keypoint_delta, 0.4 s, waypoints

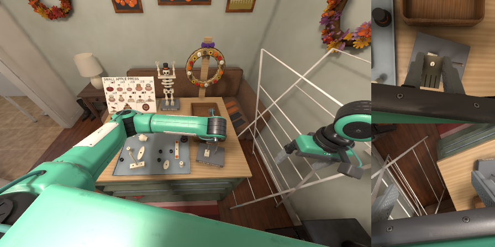R 379 403 188, 0 100 0, -98 0 19, 110. L 127 532 397, 7 88 46, 99 1 -15, 27. Base. Head 11 47. Camera 747, 0 73 68, 100 0 0

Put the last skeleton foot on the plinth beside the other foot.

R500500500500500500500500500 L546510473499499498523499501 B500500500 E500500
